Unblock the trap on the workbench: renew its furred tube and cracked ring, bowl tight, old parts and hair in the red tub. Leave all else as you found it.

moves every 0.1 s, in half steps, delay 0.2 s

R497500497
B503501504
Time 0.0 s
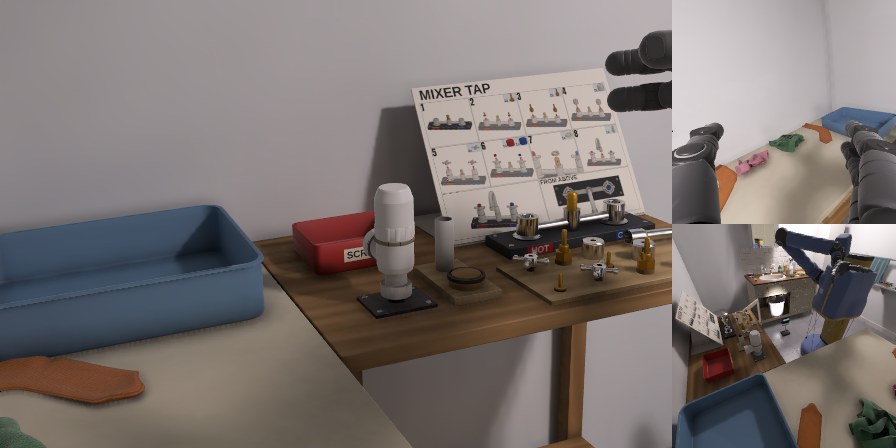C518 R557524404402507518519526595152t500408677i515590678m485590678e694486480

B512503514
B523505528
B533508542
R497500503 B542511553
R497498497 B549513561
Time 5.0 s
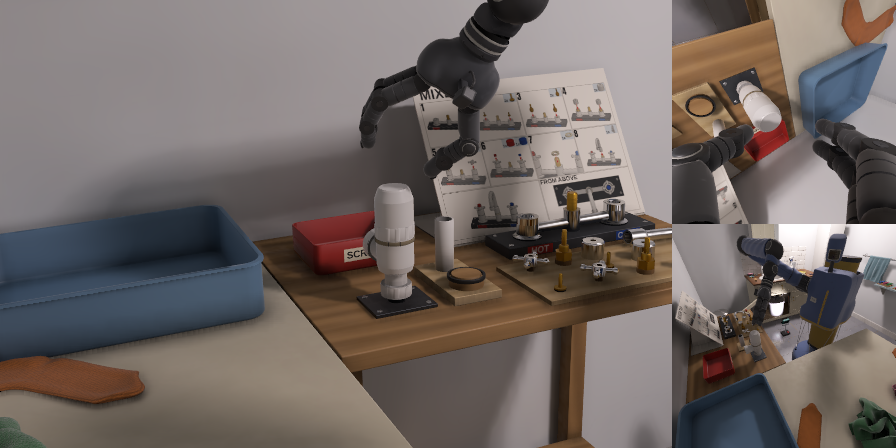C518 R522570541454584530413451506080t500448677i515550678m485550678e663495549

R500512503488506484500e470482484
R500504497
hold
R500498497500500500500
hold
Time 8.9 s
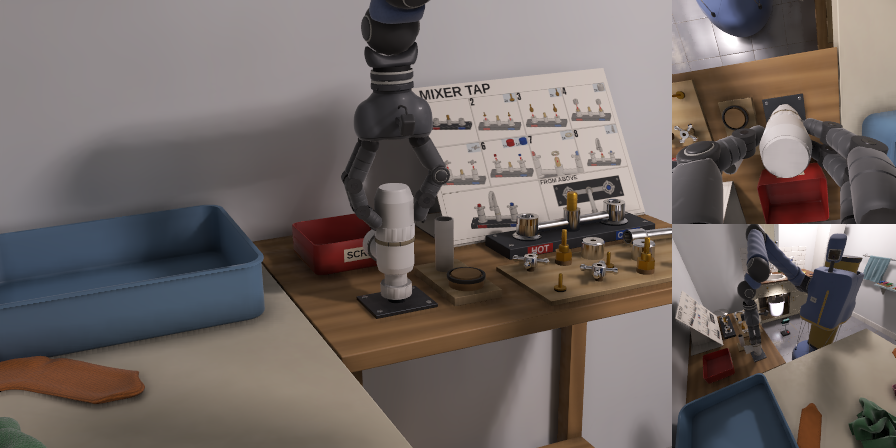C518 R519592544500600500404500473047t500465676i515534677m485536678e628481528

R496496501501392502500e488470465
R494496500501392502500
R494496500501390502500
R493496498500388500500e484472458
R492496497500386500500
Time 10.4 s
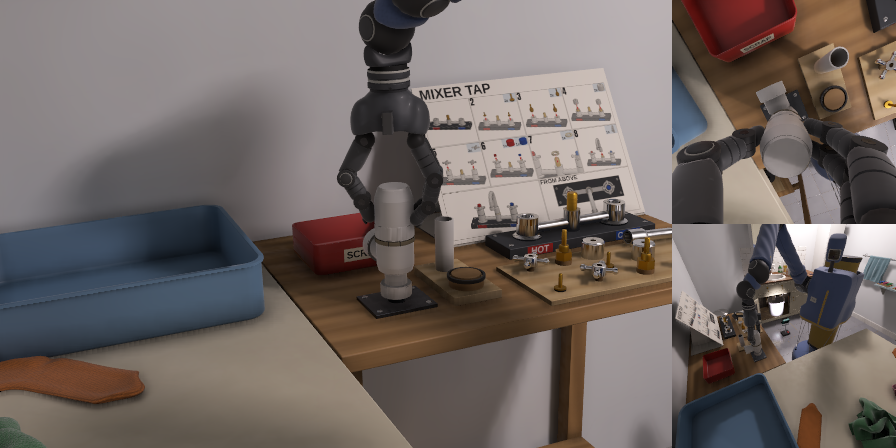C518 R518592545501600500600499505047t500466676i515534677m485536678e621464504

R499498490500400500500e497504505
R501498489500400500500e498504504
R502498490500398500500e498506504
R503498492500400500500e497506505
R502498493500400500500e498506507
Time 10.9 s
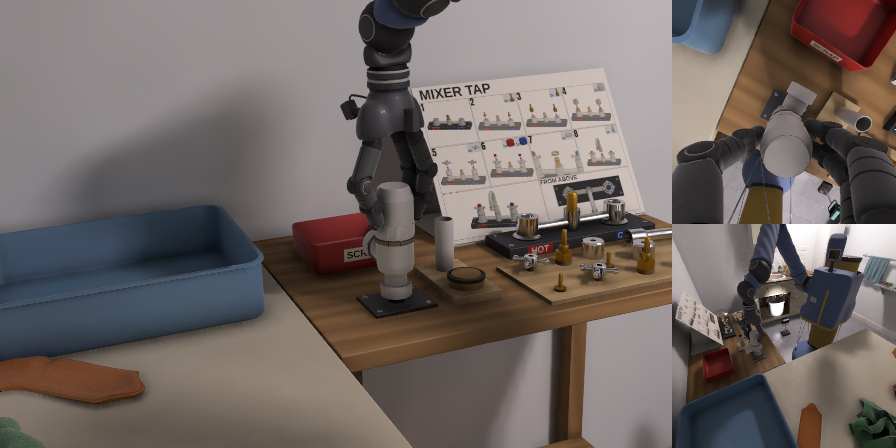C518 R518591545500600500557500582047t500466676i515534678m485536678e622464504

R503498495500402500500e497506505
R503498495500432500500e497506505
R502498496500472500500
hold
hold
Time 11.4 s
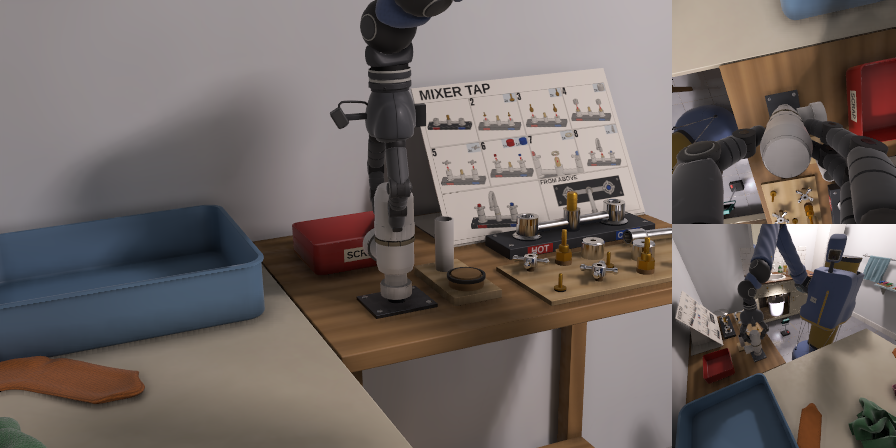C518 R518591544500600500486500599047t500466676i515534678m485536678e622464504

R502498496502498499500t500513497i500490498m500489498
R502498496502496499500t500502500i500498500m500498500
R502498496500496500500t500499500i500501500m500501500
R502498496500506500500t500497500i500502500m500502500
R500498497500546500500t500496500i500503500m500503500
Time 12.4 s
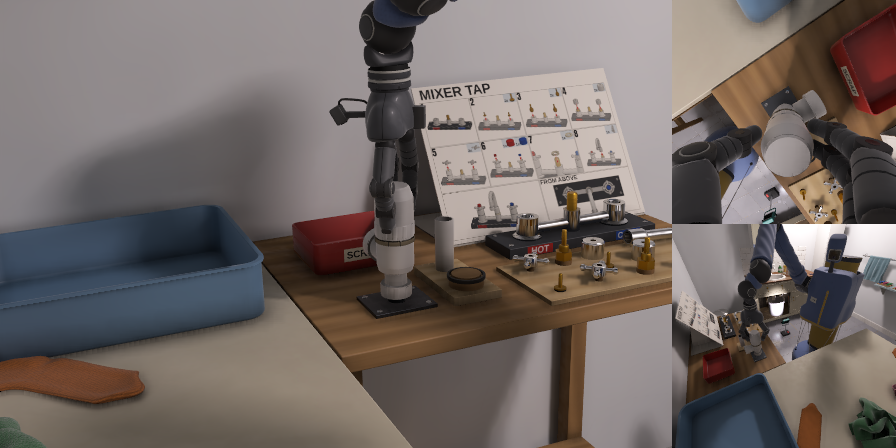C518 R518591544500600500545500589062t500458676i515542678m485543678e625470514

R497498497500608500500
R500496497500608500500
R500496497500606500500
R500498500500606500500
R500498500500606500500e494534529
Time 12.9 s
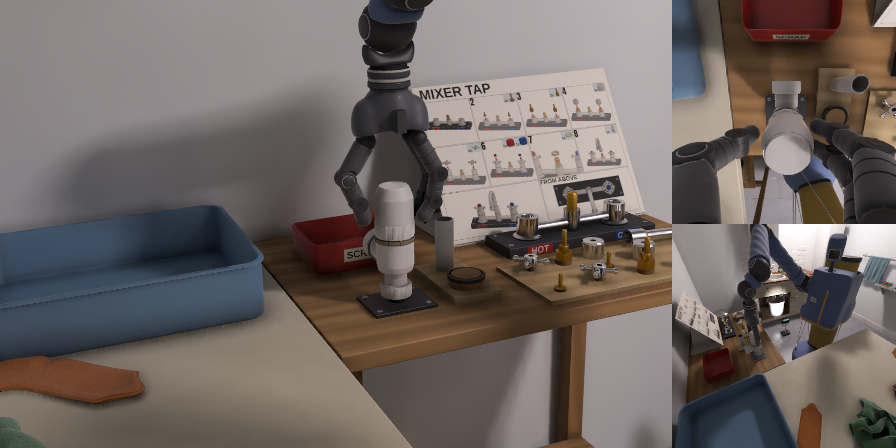C518 R518591544500600500600500508064t500456676i515543678m485543678e627480526

R500498500500606500500
R502498499499606498500
R502500499499602498500
R502500496500602500500e494530521
R502496496502602499500
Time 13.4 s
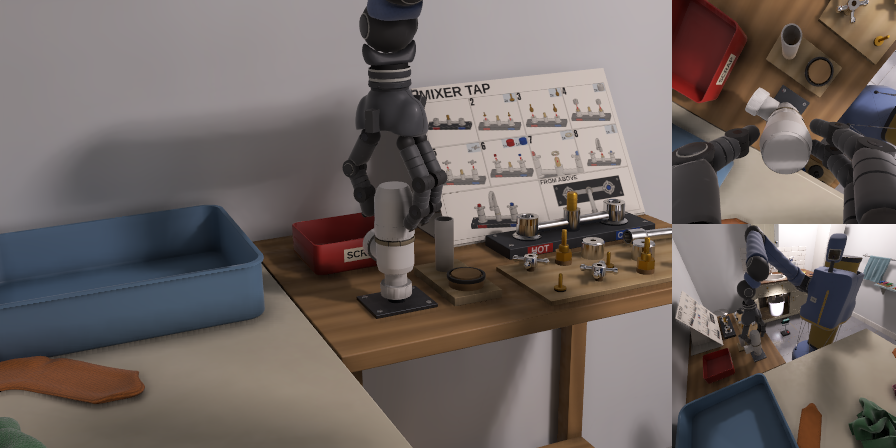C518 R518591545500600500562500422064t500456676i515543678m485543678e628489534

R502496496500600500500
R502498499500602500500
R503498497500602500500e496528520
R502498496500596500500
R500498494500590500500e495518510
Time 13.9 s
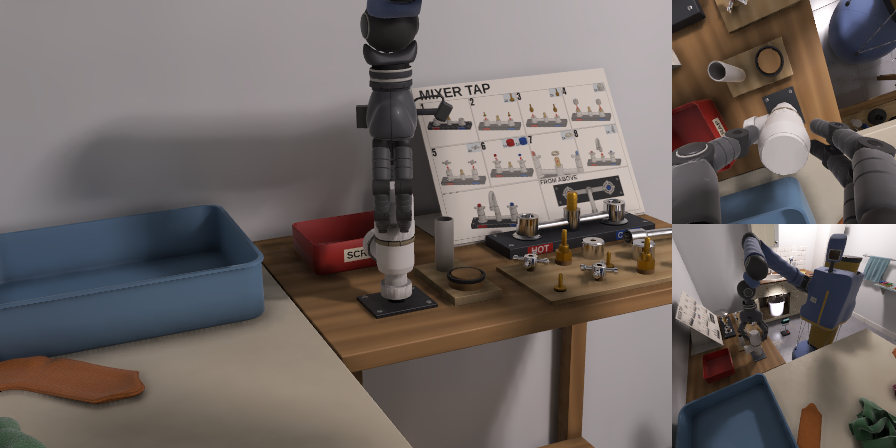C518 R518591545500600500473500404064t500456676i515543678m485543678e628495540

R502500496500588500500e495510504
R500496494500588500500e496500498
R500496494500586500500e498494494
R500498494500586500500
R500498497500588500500e497514508
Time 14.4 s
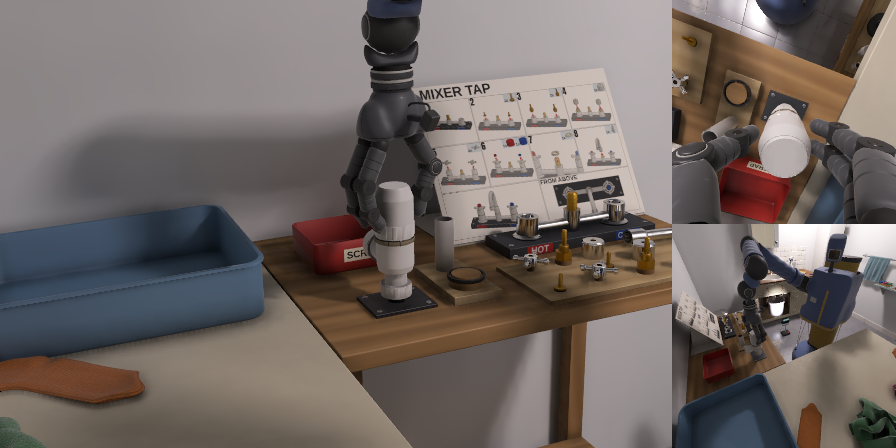C518 R519591544500600500410500456064t500456676i515543678m485543678e628496540

R500498497500588500500e497498497
R499496496500588500500e497496497
R499496493500588500500
R499498496500588500500e498516510
R499500496500588500500e499498496
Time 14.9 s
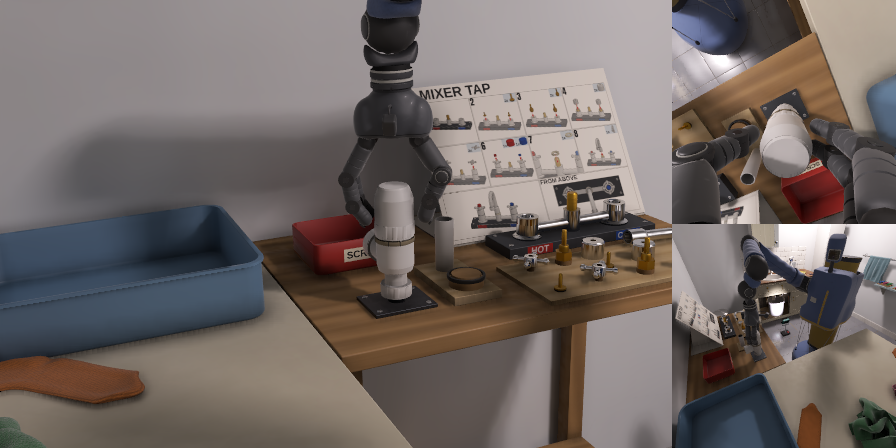C518 R519591544500600500406500535064t500456676i515543678m485543678e628497541

R499496496501572502500
R500496494501538502500
R500498497
hold
hold
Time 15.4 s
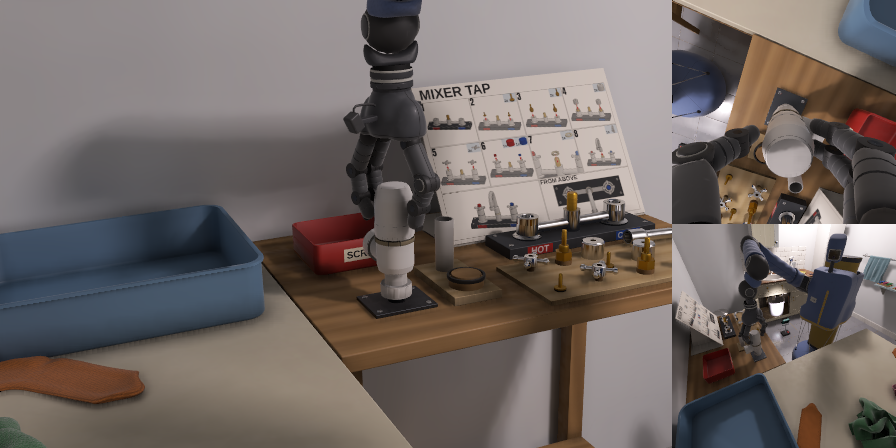C518 R519591543500600500440500580064t500456676i515543678m485543678e628497541

hold
R500500500500502500500t500507500i500493500m500492499e495494494
R498504504500504500500t500502500i500499500m500498499e494490490
R498502501500500500500t500509499i500493499m500493499
R499498498500490500500t500505500i500495500m500495500
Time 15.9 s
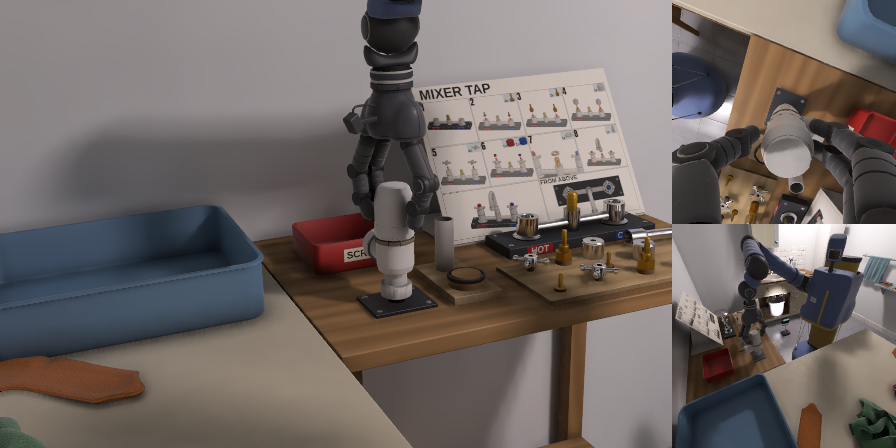C518 R518592544500600500441500581057t500460676i515540678m485539678e628495540

R502496499500456500500m500496500
R502498499500420500500t500499501i500496501m500501501e497482487
R502498499500400500500t500502500i500499500m500498500
R502496499500398500500t500511497i500492498m500492498e496476480
R500498500500398500500t500520494i500486496m500485496
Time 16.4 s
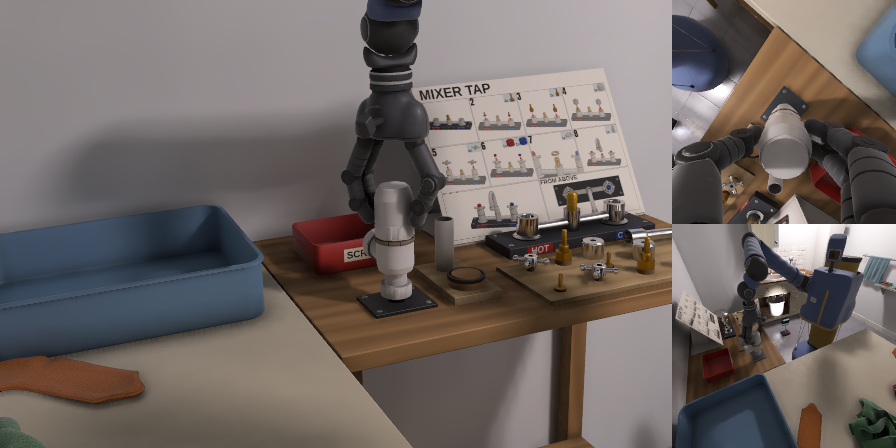C518 R518592545500600500410500543052t500462677i515536678m485537678e628492537

R500498500500398500500t500522493i500484496m500483496e495474476
R498496501501398502500i500484496
R498496501501398502500m500485497
R498496501500398500500t500520495i500485497e491472471
R496496501502396499500m500486497
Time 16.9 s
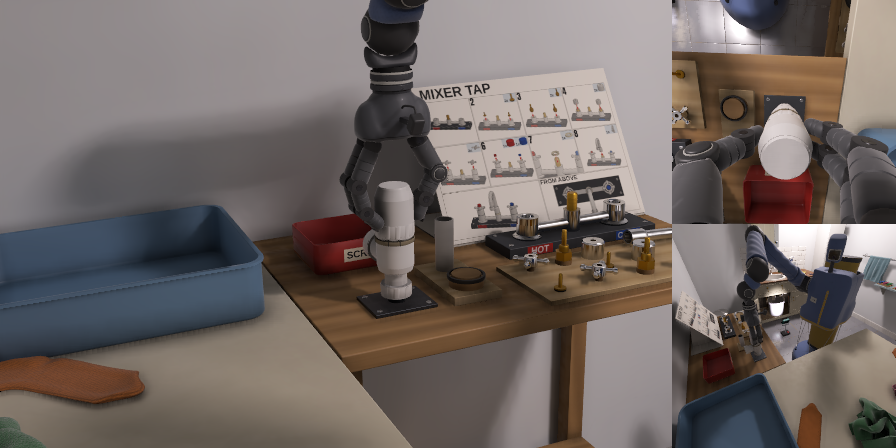C518 R519592545500600499412500452048t500464676i515535678m485535677e628484531

R496496501503394500500t500519495
R494496500501394502500e491470465
R494496500501392502500t500518495i500486496m500486497
R494496500501392502500t500517495
R494496500501388502500m500486497e484472458
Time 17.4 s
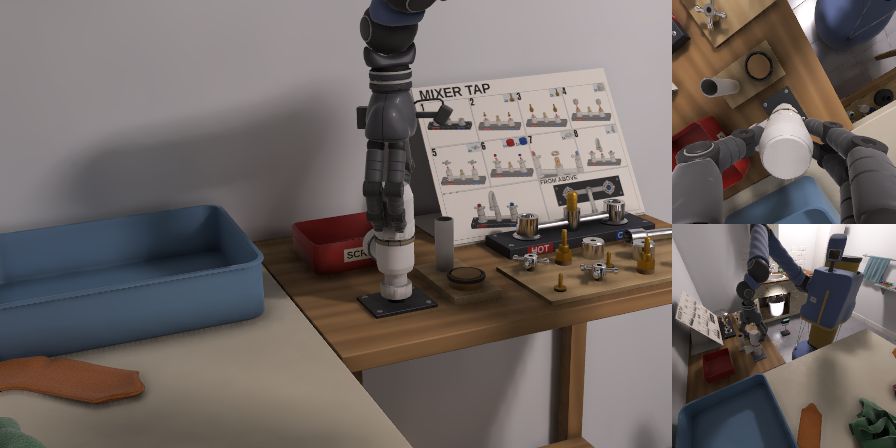C518 R518592545500600500501500400048t500465676i515535678m485535678e626475521

R493496498501388502500t500516496i500486497
R495496497503388500500i500485497
R495496497501388502500t500517496e480474453
R495496497501388502500
R496496495501394502500e486486472
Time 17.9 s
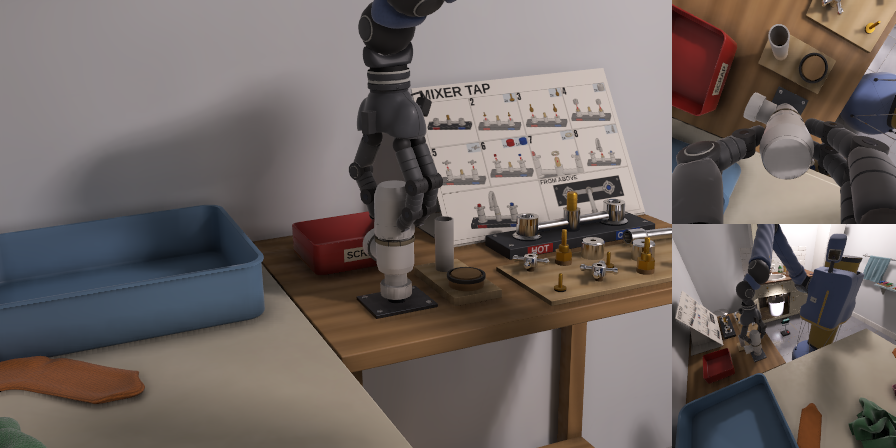C518 R518592545501600499581499441048t500466676i515536678m485536678e622467509

R496496495501398502500t500515496e492496491
R497496497501402502500e497502503
R499496496501402502500e498504504
R497496497500402500500e498506504
R499496498500404500500t500514496i500486497m500486497e497506505
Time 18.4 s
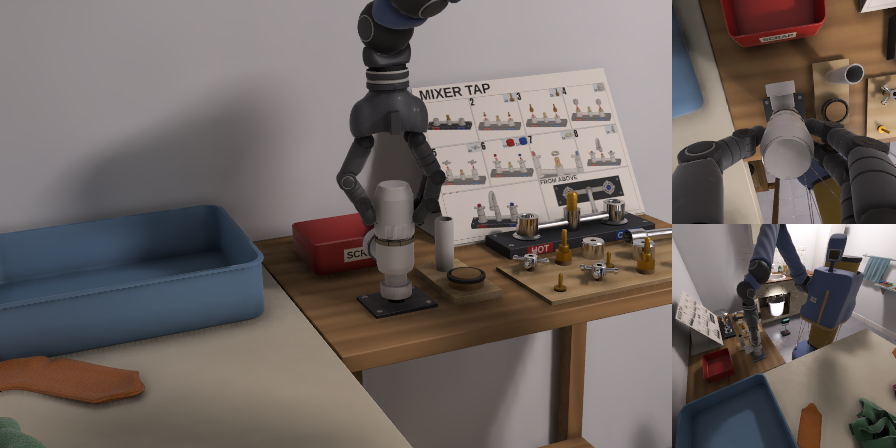C518 R518592545501600500595499531048t500466676i515536678m485536678e621464504

R499496498501404502500e500504506
R499496498501402502500e500504506
R499496498500402500500t500512497i500489498m500489498e498504507
R499496498500404500500t500505499i500496499m500496499e497504505
R499496498500402500500t500501500i500501500m500501500e497504505
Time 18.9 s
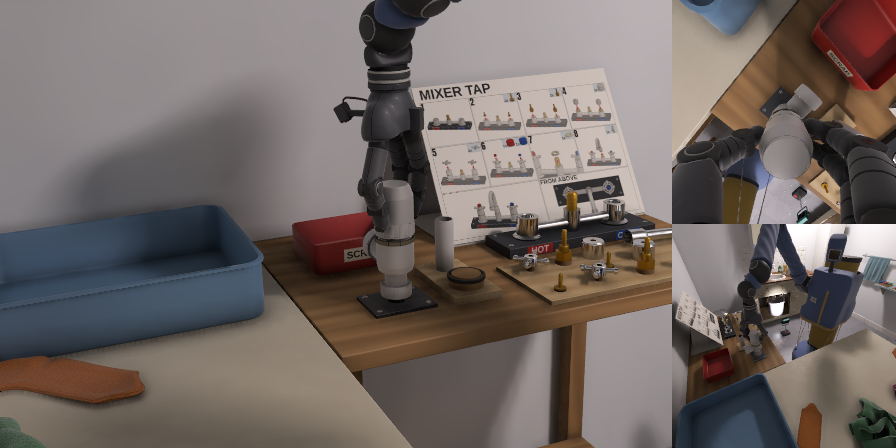C518 R518592545501600500535500594048t500465676i515535678m485535678e622464504

R499498498500422500500t500499500i500503500m500503500e497506505
R499498498500462500500t500498500i500504500m500504500
R499498498500516500500t500497500i500505500m500505500
R499498498500568500500t500494500i500505500m500505500
R499498498501600502500t500494500
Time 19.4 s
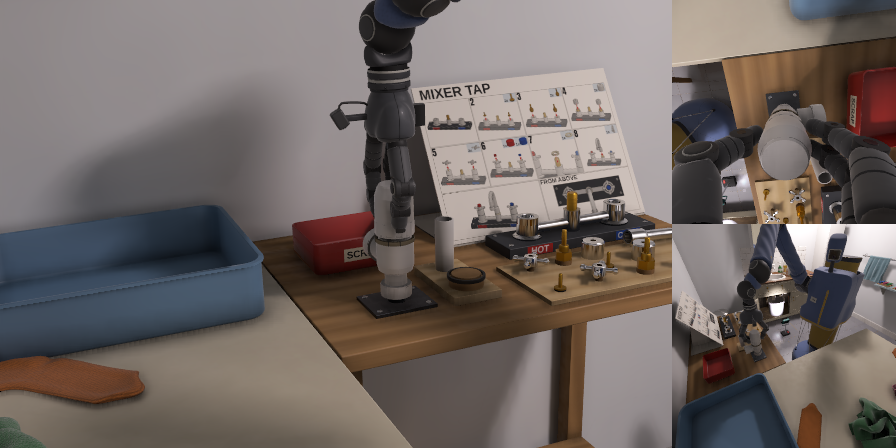C518 R518591545501600500490500599055t500461677i515539678m485539678e622464505

R497498497500612500500t500496500
R497496497500614500500e507546560
R497498497500614500500
R499498498500610500500
R500498497500608500500
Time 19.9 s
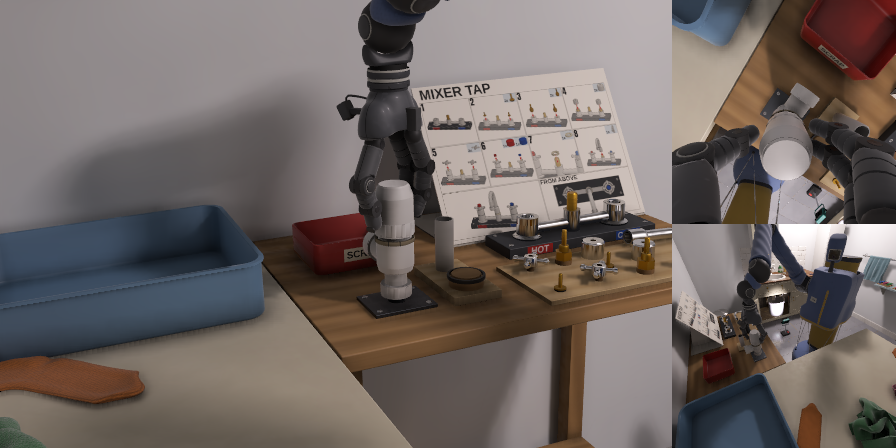C518 R517591545500600500578500563064t500456677i515542678m485542678e626474519

R500498497500608500500
R500498500499606498500
R500498500499606498500e493534528
R499498498502606499500
R500496497502606499500
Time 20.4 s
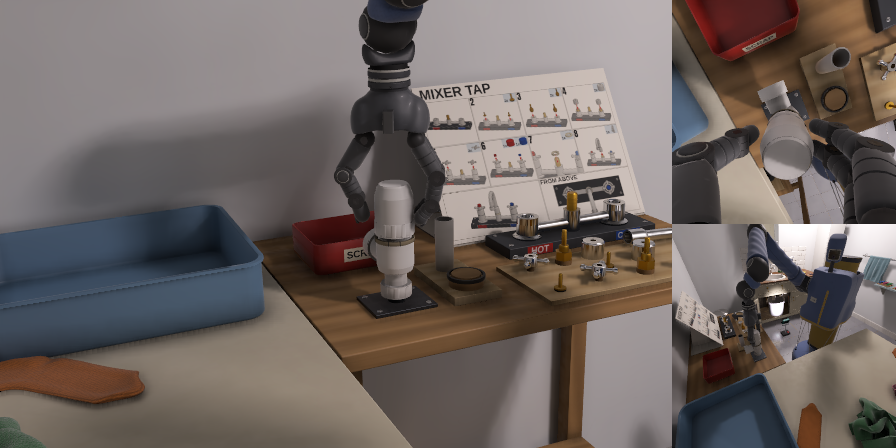C518 R518592546500600500595500469064t500456677i515542678m485542678e627483529

R502498499500604500500
R502498499500602500500e497534527
R503498497500602500500
R502498496500600500500e494530521
R502498499500600500500
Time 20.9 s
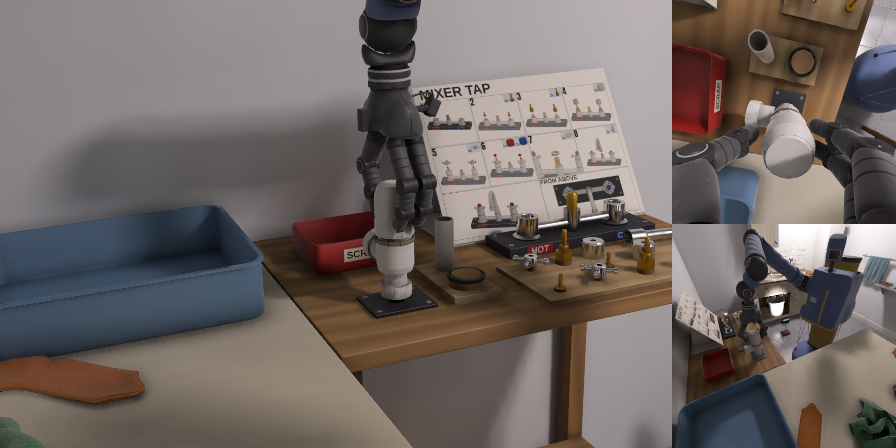C518 R518591546500600500529500404064t500456677i515542678m485542678e628491536

R502498496499602498500
R502500496499598498500e493528517
R502498496500594500500
R500496494500590500500e497510505
R502498496500588500500
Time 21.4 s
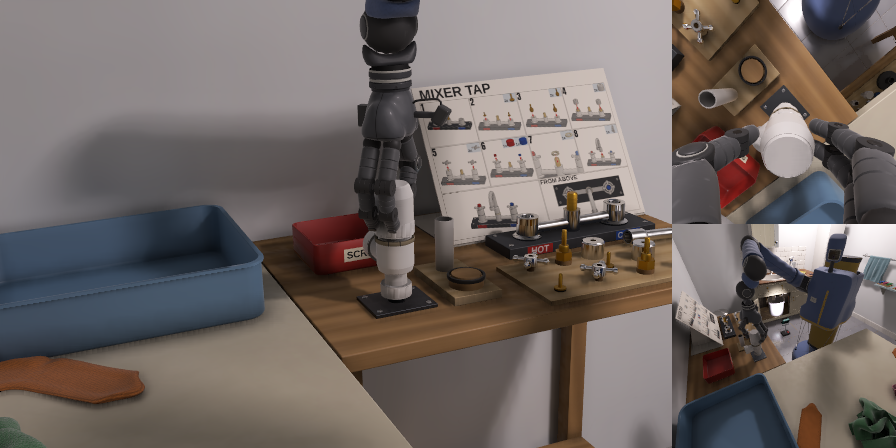C518 R518591546500600500442500419064t500456677i515542678m485542678e628498541

R500496494500586500500e496492493
R502498496500584500500e498492494
R500494494500586500500
R499500496500586500500e497502500
R500500497500590500500e496496495
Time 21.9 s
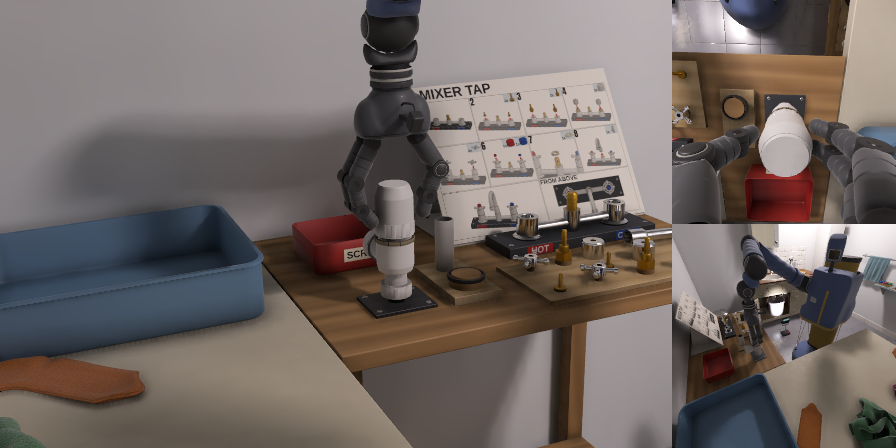C518 R518591545500600500401500486064t500456677i515542678m485542678e628497541

R499494493500594500500
R499498493500596500500e495514507
R500500497500592500500e495498497
R499496496500582500500
R499496496500550500500
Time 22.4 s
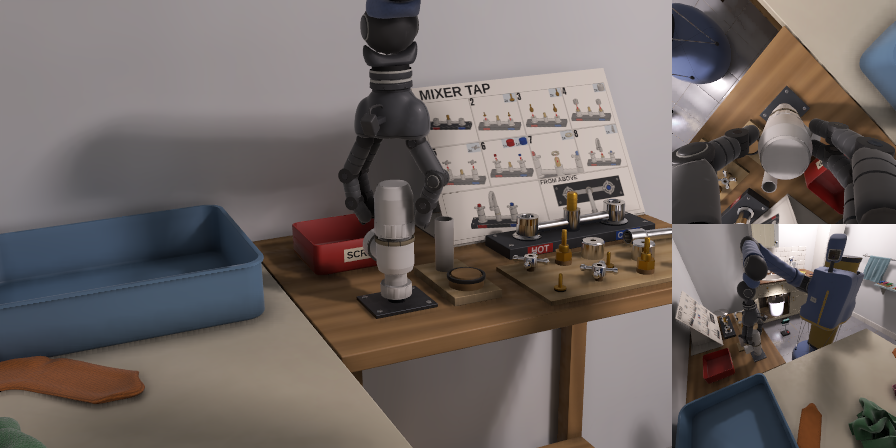C518 R518592545500600500424500565064t500456677i515542678m485542678e628497540

hold
hold
hold
hold
Rt500501500i500499500m500499500e497498497
R502496496501502502500t500509500i500491500m500491500e498492494
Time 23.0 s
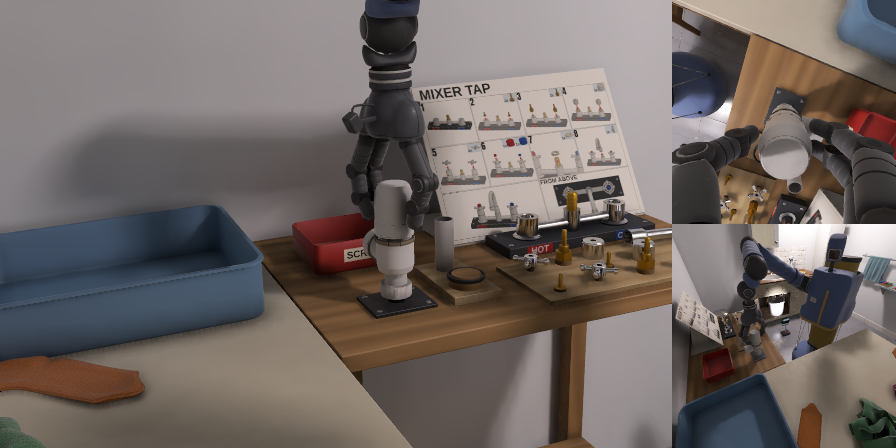C518 R518592544500600500440501580064t500456677i515542678m485542678e627498541

R500496494501504502500t500503500i500498500m500498500e501488492
R502498496500502500500t500510498i500492499m500492499
R500498497500490500500t500505500i500495500m500495500
R500496497500456500500m500500501
R502496499502420499500t500504500i500497500m500497500e497482487
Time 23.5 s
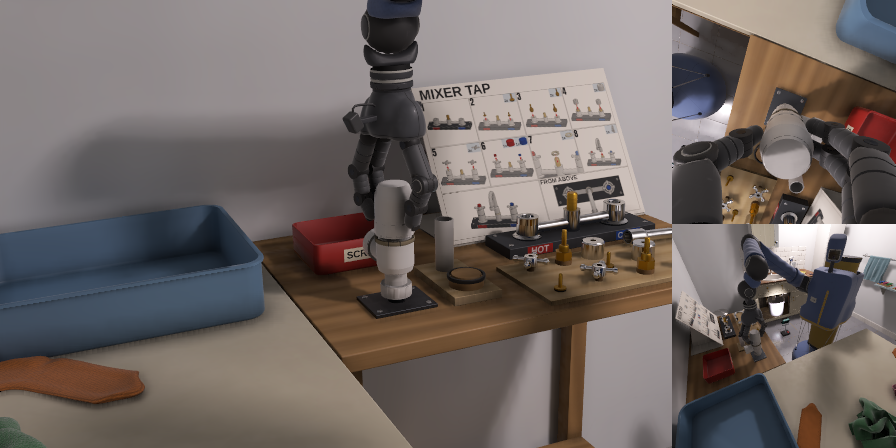C518 R518592544500600500439500579050t500464676i515536678m485537678e628495539

R502498499502402499500t500512497i500491498m500491498
R499498498500398500500t500520494i500485496m500484496e498476480
R500498500500396500500t500518494i500486496m500486496
R500496500500396500500t500519495i500486497m500486497
R497496500500398500500t500517495m500487497e496474477
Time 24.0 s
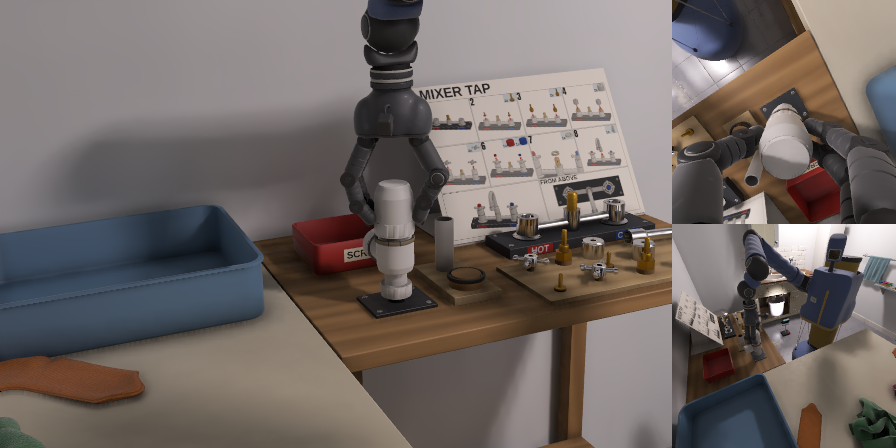C518 R519591545500600500400500507048t500465676i515535678m485535678e628488535

R497496500501398502500i500487497
R497496500501398502500
R497496500502396499500t500516496m500488498e491472468
R496496498502394499500
R496496498501392502500e490470464
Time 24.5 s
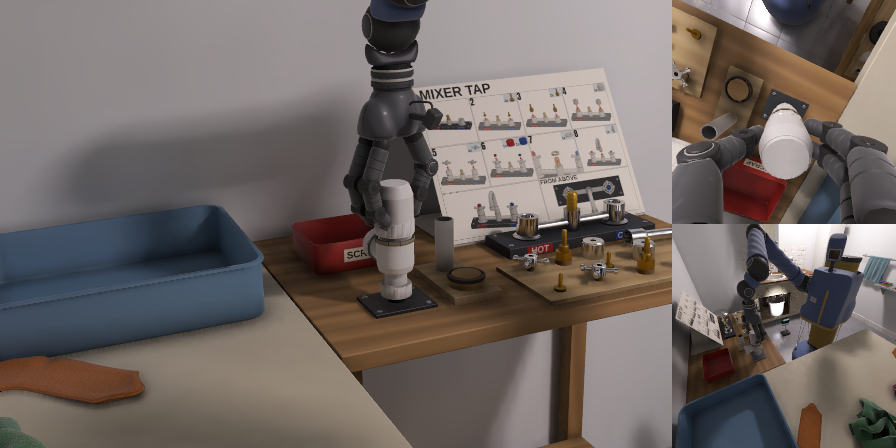C518 R519591545500600500437500423048t500465676i515534678m485535678e627481528

R496496498500392500500
R496496498500394500500i500488498
R495496497501394502500e487472461
R495496497501392502500t500515496i500489498m500489498
R495496497501390502500
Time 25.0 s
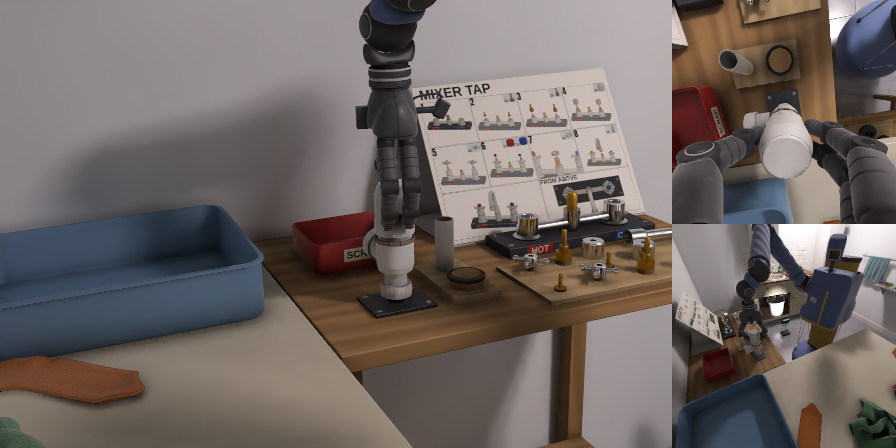C518 R518591545500600500530500405048t500465676i515535678m485535678e626472517

R493496495501388502500t500514496
R495496494501388502500e480474453
R496496493503392500500e482478458
R498496494503398500500e490490480
R498496494501402502500e497500497
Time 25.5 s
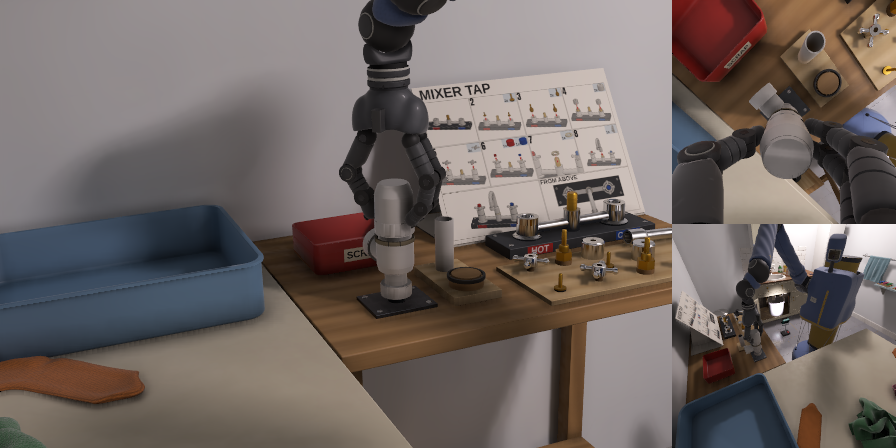C518 R518591545501600500597499475048t500465676i515535678m485536678e622465505

R499496496498402501500e500502503
R499494496500404500500e500504506
R499494496501402502500e500504506
R499494496501402502500e501504504
R500494497500402500500e500504506
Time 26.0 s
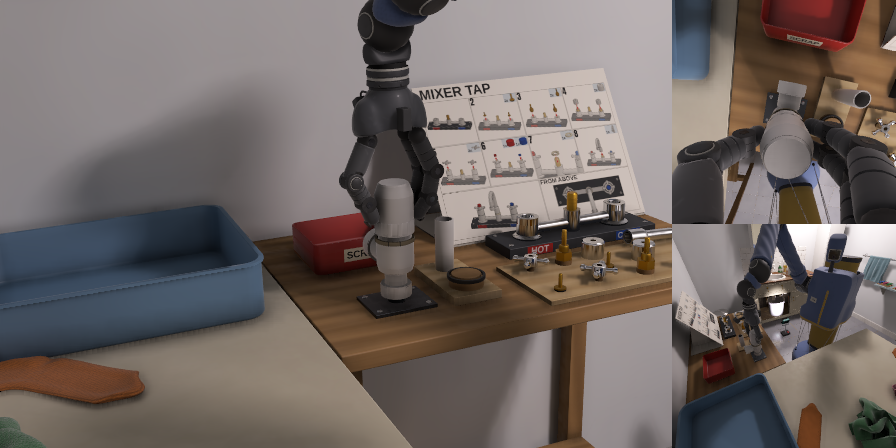C518 R518591545501600500580499560048t500465676i515535678m485536678e622464504

R500492497500402500500e498504507
R500494497500402500500e500504506
R503496497500402500500e500504506
R503496497500420500500e498504504
R500496497500460500500
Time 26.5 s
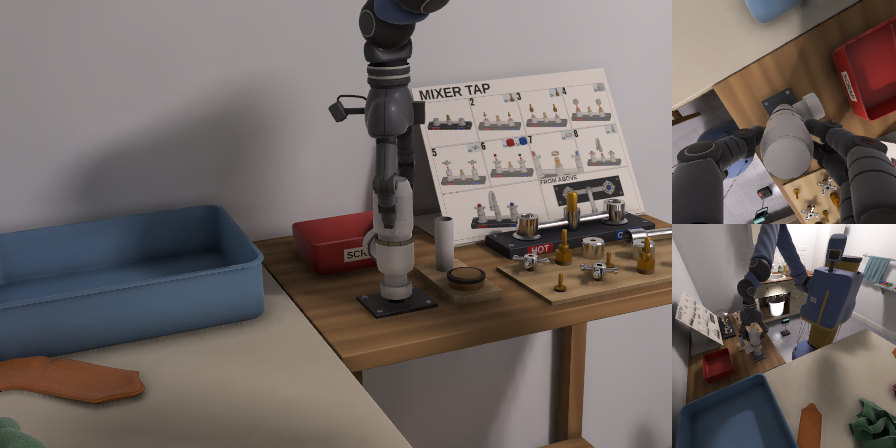C518 R518590545500600500501500600048t500465676i515535678m485536678e622463504

R500498497500490500500
hold
hold
R500480494504500505500e516500515
R503460492509502511500e544496526
R511444488514504519500e575492538
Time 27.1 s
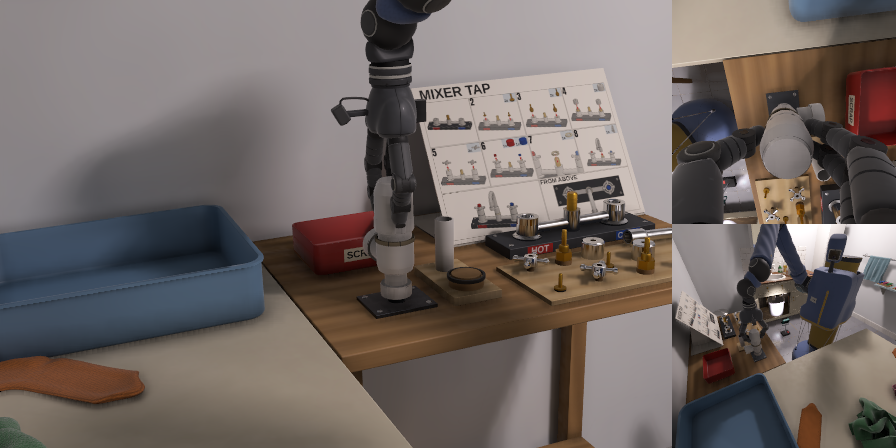C518 R518590545500600500483500599048t500465676i515535678m485536678e624463504

R515438487517506525500e594488535
R519438486518508527500e596490533
R517446483515510524500e584498532
R508452485e547498517
R494454487e512494495
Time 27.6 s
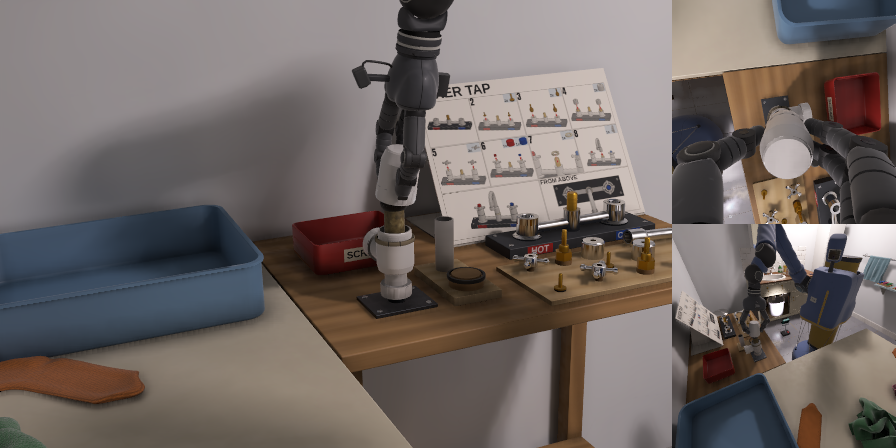C518 R521575542480597514490483598048t500465676i515535678m485536678e648460512

R479464482496500495500e477494483
R468480472492500491500
R455504467491500487500
R444530461488500484500
R440558459487500482500
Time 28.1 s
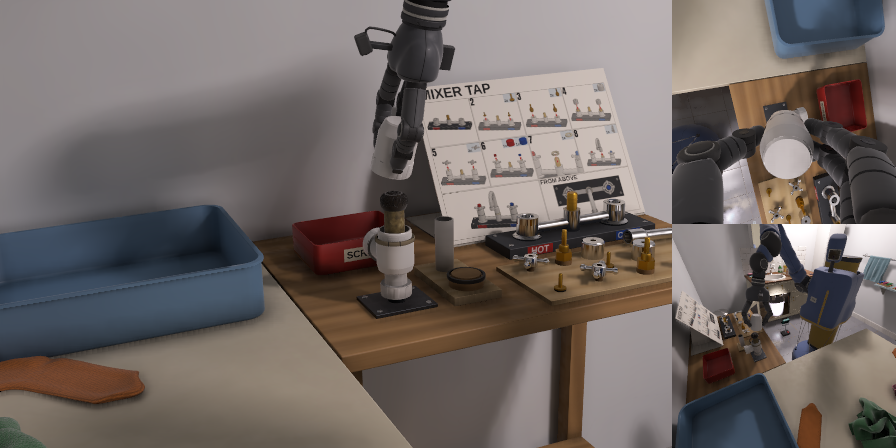C518 R517567538481597513492485599048t500465676i515535678m485536678e641459508

R446580462488500484500
R455592467491500487500
R463596474494500490500
R473600478496500493500
R480602483496500495500
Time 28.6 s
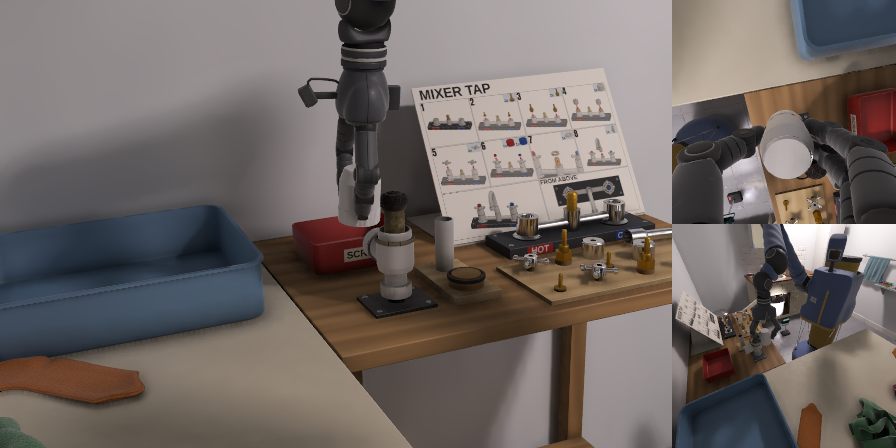C518 R504587529496600503491497600048t500465676i515535678m485536678e616470508

R487602488497500497500t500513497
R491592492499500498500
R495570494
R499544496500500500500
R500526497m500489497
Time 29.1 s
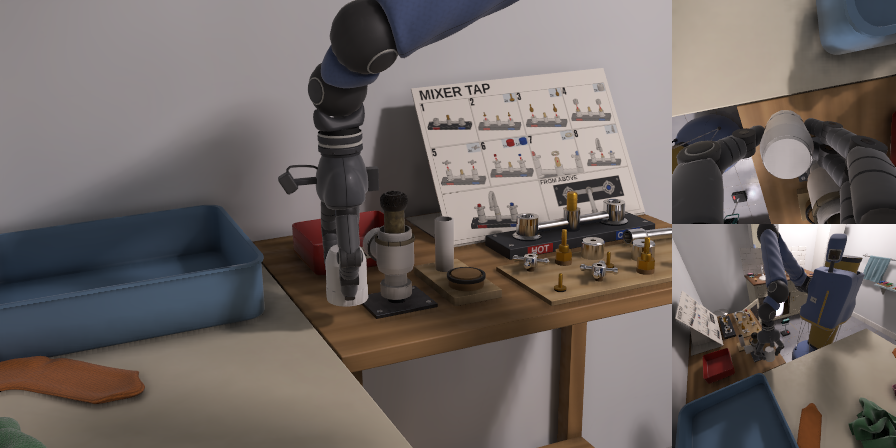C518 R499615526500600500491500600048t500465676i515535678m485536678e605483515

R500518497t500510498i500492498m500492498
R502510499t500503499i500497499m500497499
R500504500t500499500i500501500m500501500
Rt500498500i500502500m500502500
R500500497t500497500i500504500m500504500
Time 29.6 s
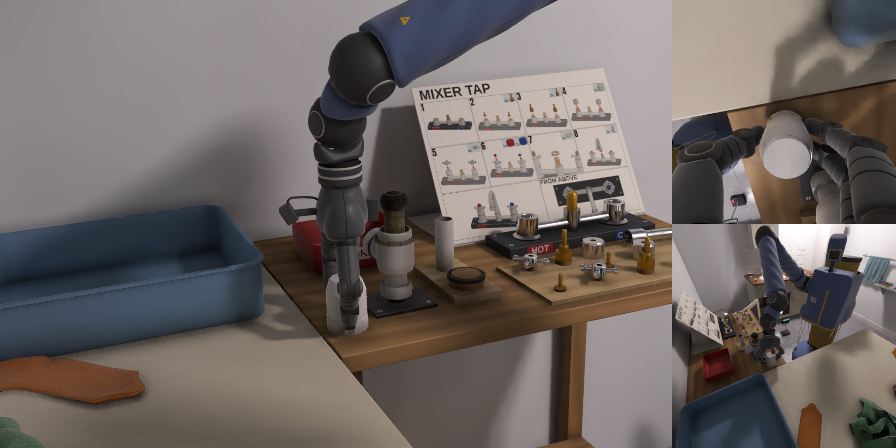C518 R500620525500600500491500600049t500464677i515535678m485536678e604486516

Rt500496500i500505500m500505500
Rt500491500i500508500m500508500
Rm500505500
Rt500495500i500504500
hold
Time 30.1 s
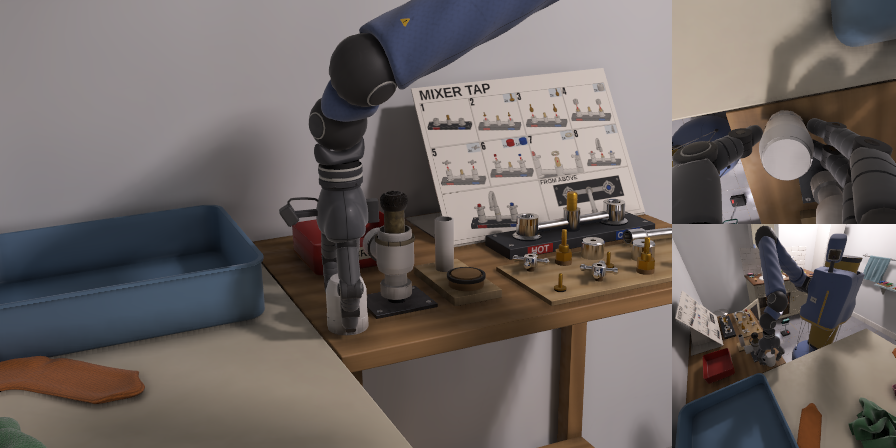C518 R500620526500600500491500600063t500457677i515542678m485543678e604486516

R500482497
R500458497t500501500i500499500m500499500
R500432497t500502500i500498500m500498500
R500414497t500506499i500495499m500495499
R502402499503502503500t500503500i500498500m500498500
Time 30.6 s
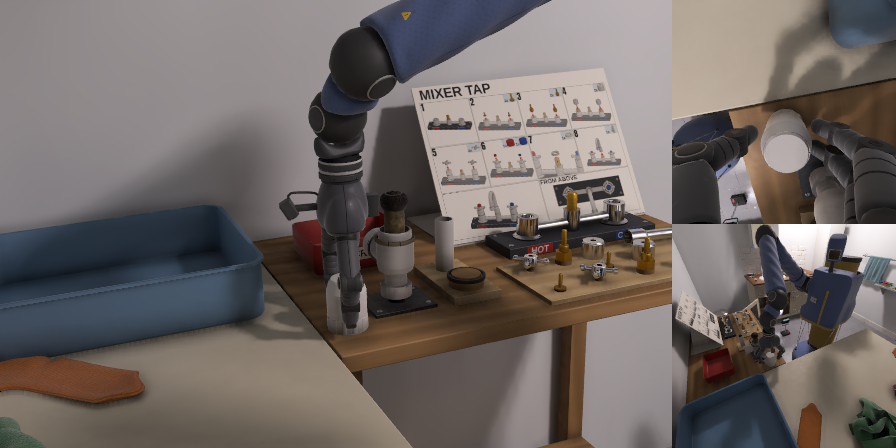C518 R500615526500600500491500600067t500455677i515544678m485544678e606482514

R506394500504506505500t500507499i500495499m500495499
R515394502506510510500t500499500i500501500m500501500
R524398506510516518500i500501500
R533408511515524527500t500496501m500502501
R543422516518530535500
